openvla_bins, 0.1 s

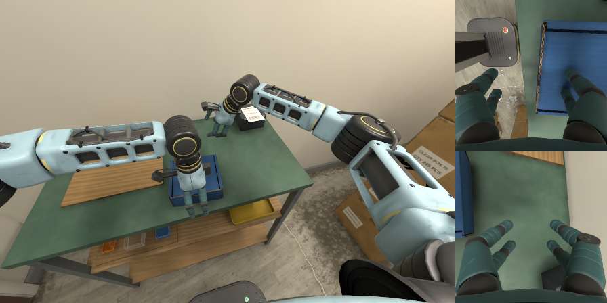R -58 -97 647, -49 35 80, -15 -94 32, 54, tips 19 -35 132, 19 36 132, -19 34 131, -19 -34 131. L -90 128 492, 1 72 70, -22 -68 70, 99, tips 19 58 131, 19 -57 131, -19 -57 131, -19 59 131. Base. Head -15 47. Camera 521, 0 -68 -73

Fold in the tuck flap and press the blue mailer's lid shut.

145 125 133 140 136 127 75 128 131 128 128 125 128 128 125 128 128 131 128 127 123 124 128 128 128 218 128 125 128 128 130 128 128 131 128 128 126 128 128 128 128 128 128
